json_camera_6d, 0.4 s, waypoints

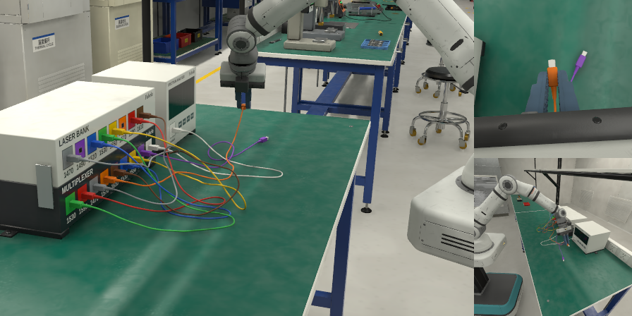R 17 -143 1703, 2 66 75, 100 5 -7, 11. Base. Camera 521, 3 -95 -32
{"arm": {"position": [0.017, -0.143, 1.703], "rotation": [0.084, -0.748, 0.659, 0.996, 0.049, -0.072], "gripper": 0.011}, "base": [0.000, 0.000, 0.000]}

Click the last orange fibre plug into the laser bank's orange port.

{"arm": {"position": [-0.035, -0.157, 1.570], "rotation": [-0.305, -0.738, 0.602, 0.931, -0.097, 0.353], "gripper": 0.000}, "base": [0.000, 0.000, 0.000]}
